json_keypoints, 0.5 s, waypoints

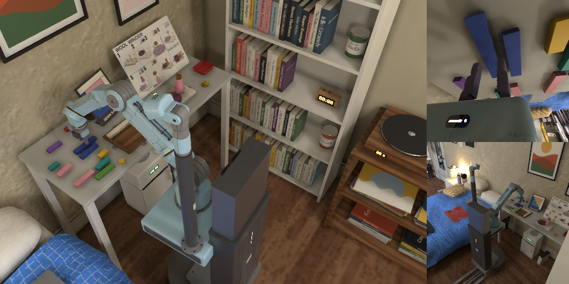R 659 32 45, 0 0 -100, -100 6 0, 29. Base. Camera -537 758 1393, 37 -57 -73, -84 -54 -1
{"arm": {"points": [659.0, 31.6, 165.4, 683.8, 30.2, 45.4, 634.6, 33.1, 45.4]}, "base": [0.0, 0.0, 0.000]}

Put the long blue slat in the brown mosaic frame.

{"arm": {"points": [662.0, 31.1, 141.5, 687.7, 29.0, 21.4, 635.0, 32.2, 21.7]}}
